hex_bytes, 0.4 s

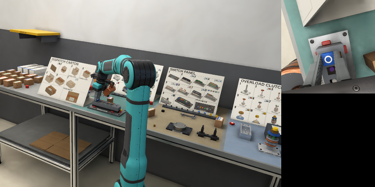R -248 532 1405, -19 98 9, 41 0 91, 23. Base. Camera 601, 3 32 95, 100 -9 0

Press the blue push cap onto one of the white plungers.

7F57FD81D805809803B3A800800800
